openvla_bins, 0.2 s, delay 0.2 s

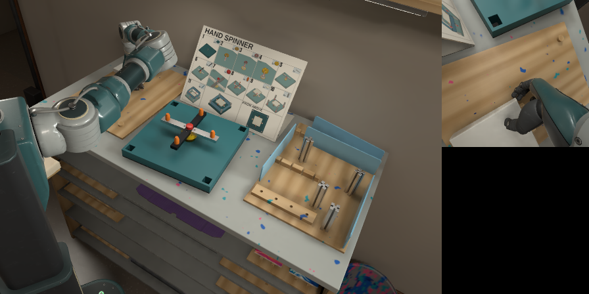R -323 -277 1446, -4 15 99, -10 98 -15, 49, tips 15 15 125, 24 78 126, 6 79 125, -10 41 66, -21 40 59. Base. Camera 1708, 9 -72 -68

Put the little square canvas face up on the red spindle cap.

128 124 128 139 129 129 132 128 128 128 128 128 128 128 128 128 128 128 128 128 128 128 128 128 128
